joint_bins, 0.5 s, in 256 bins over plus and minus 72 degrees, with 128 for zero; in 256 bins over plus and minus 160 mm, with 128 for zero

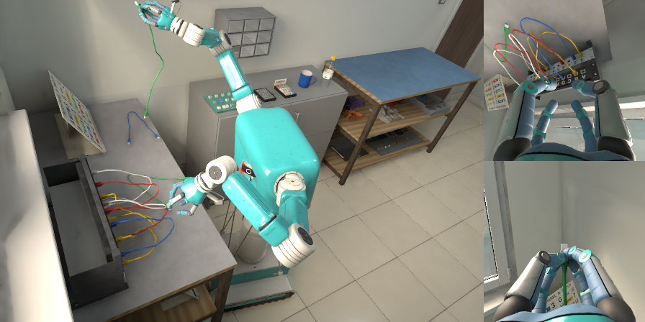R joints 149 79 -95 100 34 -81 -154, 509 -376 684, 83 -48 28, -18 -71 -68, 3, tips 0 -1 120, 7 0 123, 0 16 122, -15 0 122. L joints 96 89 -51 114 100 -82 -11, 478 296 324, 54 -20 -82, -31 86 -41, 36, tips 0 25 123, 25 0 123, 0 -25 124, -25 0 123. Torso joints 294. Base. Camera 601 1012 1164, -30 -69 -66, -95 28 14

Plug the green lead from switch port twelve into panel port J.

128 128 128 128 128 128 128 0 128 128 128 128 128 128 128 128 128 128 128 128 128 128 128 128 128 128 128 72 128 128 128 128 128 128 128 128 128 128 128 128 128 127 128 128
